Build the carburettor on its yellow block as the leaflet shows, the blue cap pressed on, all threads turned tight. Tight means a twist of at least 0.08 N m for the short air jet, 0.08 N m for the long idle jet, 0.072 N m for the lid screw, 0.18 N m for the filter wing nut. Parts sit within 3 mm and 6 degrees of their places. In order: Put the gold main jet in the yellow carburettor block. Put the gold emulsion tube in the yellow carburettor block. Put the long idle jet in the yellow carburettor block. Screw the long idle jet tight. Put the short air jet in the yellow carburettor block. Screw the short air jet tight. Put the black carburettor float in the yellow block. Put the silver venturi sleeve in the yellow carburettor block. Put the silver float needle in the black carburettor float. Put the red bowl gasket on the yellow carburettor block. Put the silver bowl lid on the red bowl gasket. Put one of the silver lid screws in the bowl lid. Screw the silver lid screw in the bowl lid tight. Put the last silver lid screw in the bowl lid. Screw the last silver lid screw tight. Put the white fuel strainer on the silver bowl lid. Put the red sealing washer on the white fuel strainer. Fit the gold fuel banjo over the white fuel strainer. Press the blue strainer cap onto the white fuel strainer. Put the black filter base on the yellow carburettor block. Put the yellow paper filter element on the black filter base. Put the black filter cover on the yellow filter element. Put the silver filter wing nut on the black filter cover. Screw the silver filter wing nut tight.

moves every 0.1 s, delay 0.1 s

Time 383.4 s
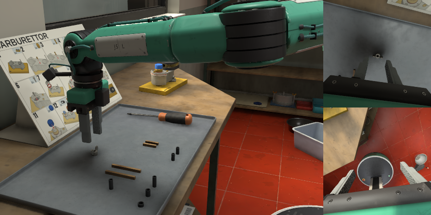C520 R580533594500600499560501580110e653491651 L456582441500600501532499595041e535513391

hold
hold
hold
hold
L502498501
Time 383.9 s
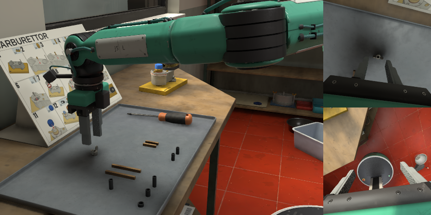C520 R580533593500600499560501580110e653491651 L456583441499600500532500595041e535513391

L502498502
hold
hold
hold
L502505501500499500500
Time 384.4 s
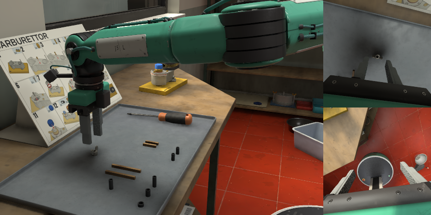C520 R580533593500600499560501580110e653491651 L456583441499600500532500595041e535513391

L503512502
L502516501500499500500
L501515500
L502512500
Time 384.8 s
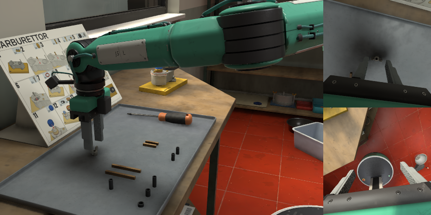C520 R580533593500600499560501580110e653491651 L456589441500600500530500595041e534514392

L501507500
L501503500
L501501500
hold
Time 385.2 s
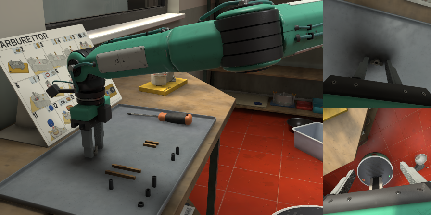C520 R580533593500600499560501580110e653491651 L456592442500600500530500595041e534515393

hold
L502498500501499500460
hold
L501498500500500501500
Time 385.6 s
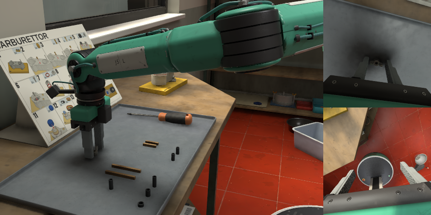C520 R580533593500600499560501580110e653491651 L456592442500600501530499596031e534515392

L501499500
hold
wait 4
L501499499
hold
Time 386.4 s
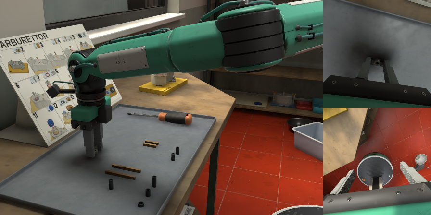C520 R580533593500600499560501580110e653491651 L456592442499600501530499595031e534515392

hold
hold
L501494500
L501488500
L501479501
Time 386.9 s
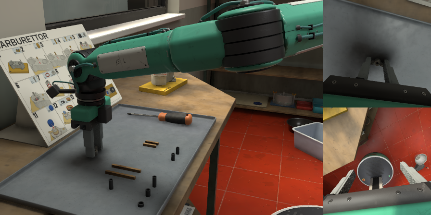C520 R580533593500600499560501580110e653491651 L456591441499600501530499595031e534514392

L502473503
L505470513500495500500e497493502
L509470526500490499500
L513476538500488499500
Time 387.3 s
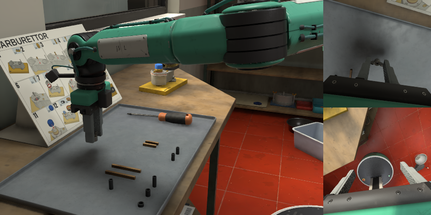C520 R580533593500600500560501580110e653491651 L457580445499600501525499597031e534512392

L515484546499488500500
L516486549500487500500
Re500501500 L517487550500486500500e484497521
L517488549500487500500e483496523
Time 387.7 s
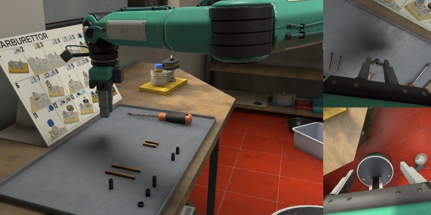C520 R580533594500600499560501580110e653491651 L464573465499600500505500600031e529511399

L517487550500487500500e483497525
L517487550500486500500e483498527
L516488549500486500500e483497530
L517488549501487500500e483496532
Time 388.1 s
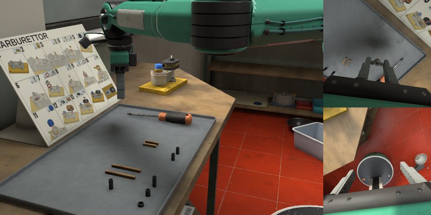C520 R580533593500600499560501580110e653491651 L471568487499600500484500599031e521510410

L517487549501487500500
L517487549500487500500
L517488550500487500500
L516488550500487500500e487495539
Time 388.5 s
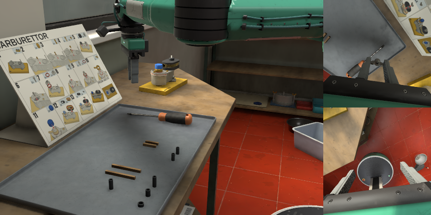C520 R580533593500600500560501580110e653490651 L478563509500600500465500594031e515508425

Re498504500 L516488549500487500500e488493542
L517487549500487500500e490495543
L517487550501486500500e492495544
L517488550501486500500e494493546
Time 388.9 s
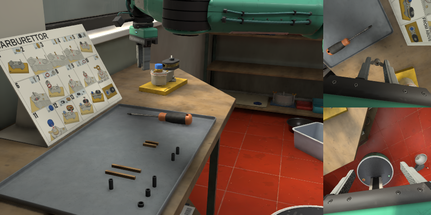C520 R580533594500600500560501580110e653491651 L484558528500600500449500586031e511506439

L517489549500487501500
L517489550500487501500
L517491550501487500500
L517493550501487500500
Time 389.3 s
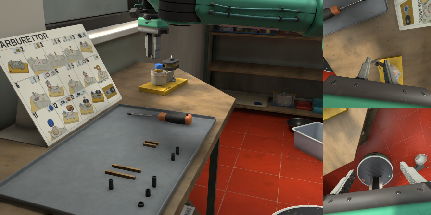C520 R580533594500600500560501580110e653491651 L492553553500600500430500571031e510503464

L516495549500487501500e507494549
L516496549500487501500
L517496550501487500500
L517498550501487500500
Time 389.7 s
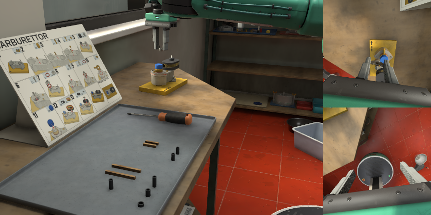C520 R580533594500600499560501580110e653492651 L498552573500600500418500558031e512501480

L517500550501486501500
L516504548501487501500e521503551
L515509544501488501500e523503548
L510515529501491501500
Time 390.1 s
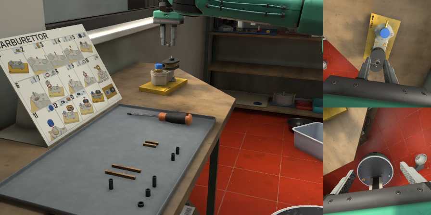C520 R580533594499600499560501580110e653491651 L506553598501600501407500538031e522502507

L505519514501495501500
L501515503
L500508499
L500503499500500500500
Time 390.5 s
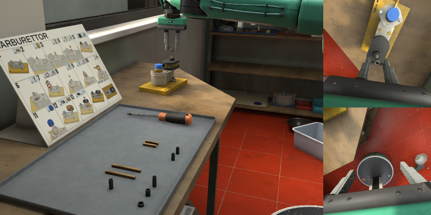C520 R580533594499600499560501580110e653491651 L508560604500600501405499531031e524506511

L501501499
hold
L500500498
hold
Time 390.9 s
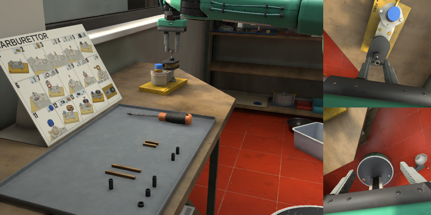C520 R580533594499600499560501580110e653491651 L508560604500600501405499531031e525506511

hold
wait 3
L500499498
L500499497
hold
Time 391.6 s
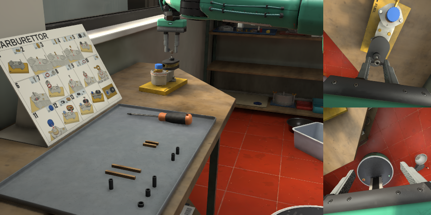C520 R580533594499600499560501580110e653491651 L508561604500600501405499531031e524506511

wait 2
L501500499
L502502497
L502503497
L501503498
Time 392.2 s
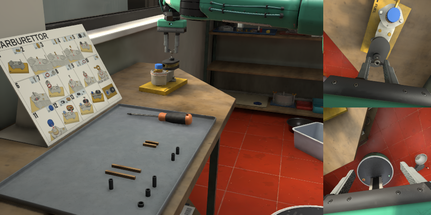C520 R580533594499600499560501580110e653491651 L508561603500600501405499531031e524507510

L500503498
L500504498
L501503499
L501504499
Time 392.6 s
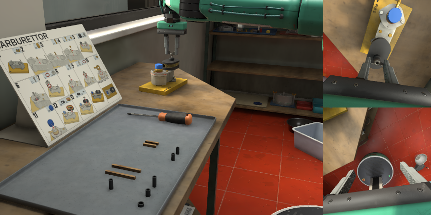C520 R580533594499600499560501580110e653491651 L508563603500600501405499531031e524507510

L500505498
hold
L501499498
hold
